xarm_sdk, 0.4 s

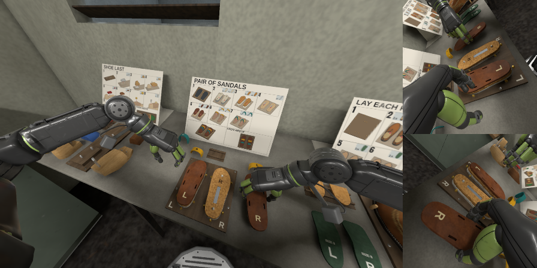R 307 -163 942, 1 1 -100, 14 99 1, 63, tips 15 8 124, 24 86 126, 6 87 126, -10 41 57, -22 41 52. L 378 142 1010, 0 0 -100, 7 100 0, 45, tips 15 -17 125, 24 -76 125, 6 -77 125, -10 -40 66, -21 -39 60. Base. Head 4 42. Camera 105 6 1397, 73 6 -68, 8 -100 0
right.set_servo_cartesian([307.4, -163.4, 941.8, 179.6, 0.5, 172.2])
right.set_gripper_position(559)
right.move_thumb(14.8, 8.2, 124.4)
right.move_index(23.8, 85.6, 125.6)
right.move_middle(6.4, 87.0, 125.6)
right.move_ring(-9.6, 41.2, 57.4)
right.move_little(-21.5, 40.9, 52.4)
left.set_servo_cartesian([378.5, 141.6, 1009.6, 179.8, -0.2, 176.2])
left.set_gripper_position(395)
left.move_thumb(15.0, -16.9, 124.8)
left.move_index(24.0, -76.3, 124.9)
left.move_middle(6.3, -76.8, 124.8)
left.move_ring(-9.6, -40.1, 65.9)
left.move_little(-21.4, -38.8, 59.8)
base.move(0.0, 0.0, 0.0)
head.move(4.4, 42.5)

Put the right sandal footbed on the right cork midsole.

right.set_servo_cartesian([325.9, -67.9, 954.9, 179.0, 0.2, 165.3])
right.set_gripper_position(427)
right.move_thumb(15.2, 19.7, 124.4)
right.move_index(23.3, 81.0, 125.6)
right.move_middle(6.3, 80.4, 125.0)
right.move_ring(-10.2, 41.8, 56.7)
right.move_little(-21.5, 41.9, 50.5)
left.set_servo_cartesian([378.1, 142.0, 1009.8, 179.8, -0.1, 176.2])
left.move_thumb(15.1, -17.0, 124.8)
left.move_index(24.0, -76.4, 124.9)
left.move_ring(-9.6, -40.0, 65.8)
left.move_little(-21.1, -39.5, 59.5)
base.move(0.0, 0.1, 0.0)
